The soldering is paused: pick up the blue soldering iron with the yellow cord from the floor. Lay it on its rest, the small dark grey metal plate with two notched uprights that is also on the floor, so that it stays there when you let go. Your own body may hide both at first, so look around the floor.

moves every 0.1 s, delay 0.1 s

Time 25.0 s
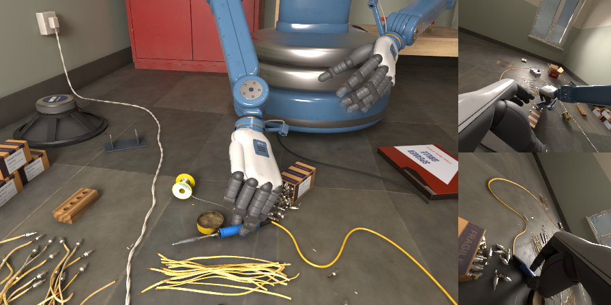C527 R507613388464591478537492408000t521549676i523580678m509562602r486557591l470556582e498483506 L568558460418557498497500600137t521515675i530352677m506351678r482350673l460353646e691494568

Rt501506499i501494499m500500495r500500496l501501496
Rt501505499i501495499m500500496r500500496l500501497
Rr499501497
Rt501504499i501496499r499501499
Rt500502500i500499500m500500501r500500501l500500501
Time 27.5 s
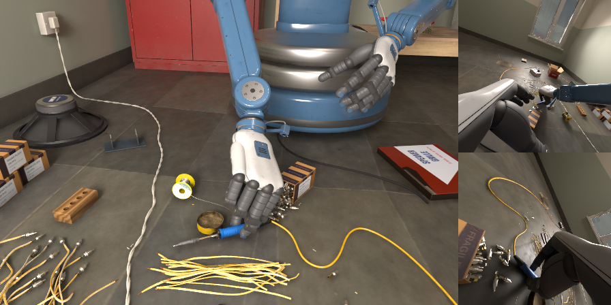C527 R508614388464591479537493407004t518546677i522581679m509562606r486557593l469556584e501482505 L568558460418557497497500600137t521515675i530352677m506351678r482350673l460353646e691494568

Rt504513496i502487495m500499495r500500496l501501496
Rt504515496i502486495r500500496
Rt504516496i502486495m500500495r500500496l501501496
Rm500500495r500501496l501501497
Rr500501496l501501497
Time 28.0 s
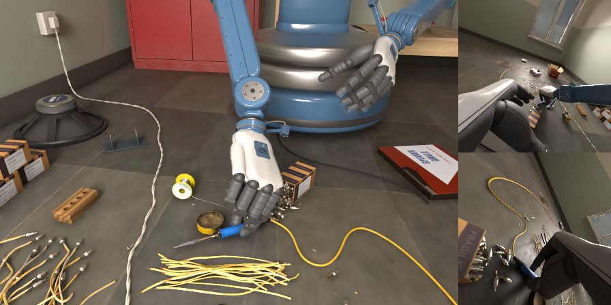C527 R507614388464591479537493407002t518547676i523579678m509562599r486557588l470557579e501482505 L568558460418557497497500600137t521515675i530352677m506351678r482350673l460353646e691494568

Rt505515496m500500496r500501496l500501497
Rm500500496r500501496l500501497
R499499502
R499493502498500499500m500500496r500501497l500501497
R498486502496500499500
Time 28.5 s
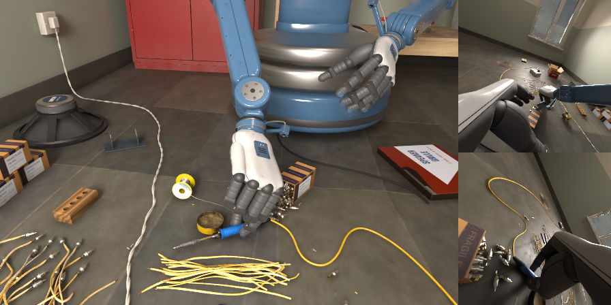C527 R507614388464591478537493407002t519547676i523579678m509562594r486558583l469558575e499483506 L568558460418557498497500600137t521515675i530352677m506351678r482350673l460353646e691494568

R497477502493499500500t503516495m500501497r500502498l500501498
R498471503491499500500
R498472504491500500500m500502498r499502498
R497477503492500500500
R498486502494500500500
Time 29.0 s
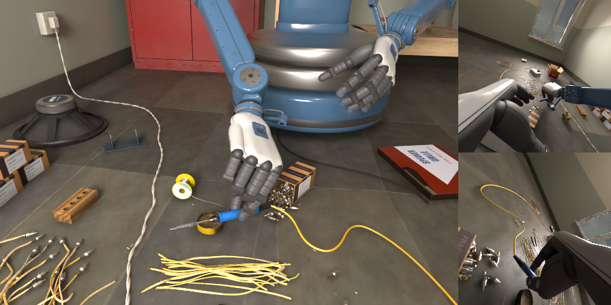C527 R507602389464587467537481409003t519548676i523580678m509564590r486561580l469560573e482487519 L568558460418557497497500600137t521515675i530352677m506351678r482350673l460353646e692494568

hold
hold
R501499500
hold
hold
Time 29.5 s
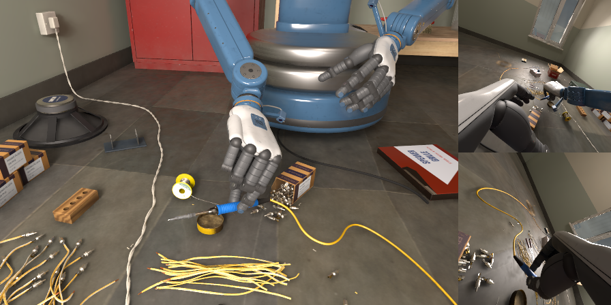C527 R506600389464586464537478410003t519548676i523580678m509564589r485561579l469560572e482487520 L568558460418557498497500600137t521515675i530352677m506351678r482350673l460353646e691494568

R493491503500501500500
R485483507500501499500
R476476511499502498500
R472471514499502498500
R468467516499502498500
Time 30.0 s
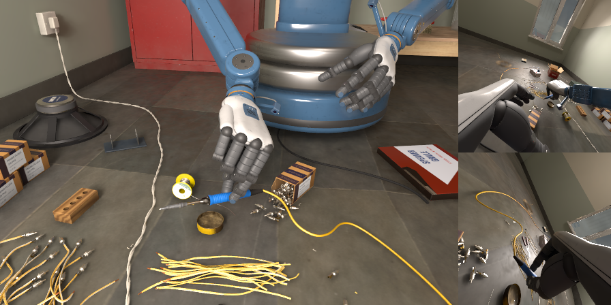C527 R500592393465586464535476409003t519548676i523580678m509564589r485561579l469560572e467485527 L568558460418557498497500600137t521515675i530352677m506351678r482350673l460353646e692494568

R466465517499502498500
R464466519499503498500
R464467520500503498500
R465470524500502498500
R465472527e463480528
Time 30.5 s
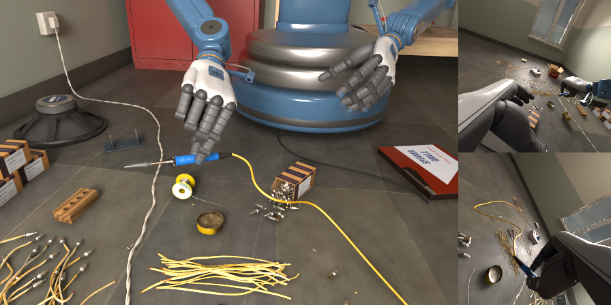C527 R482575403467587464530474408003t519548676i523580678m509564589r485561579l469560572e444475540 L568558460418557498497500600137t521515675i530352677m506351678r482350673l460353646e692494568

R465477531501500499500e465479530
R465481534
R466486537501500500500
R468490540502500500500
R470494541502499501500
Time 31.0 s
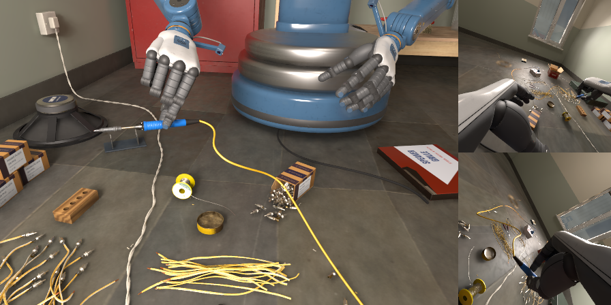C527 R464565422468588465529474408003t519548676i523580678m509564589r485561579l469560572e427463557 L568558460418557498497500600137t521515675i530352677m506351678r482350673l460353646e692494568

R471498543502498502500
R472501544503498502500
R473502544503498501500
R473504544503498501500e486480529
R474506544503497501500e488481528
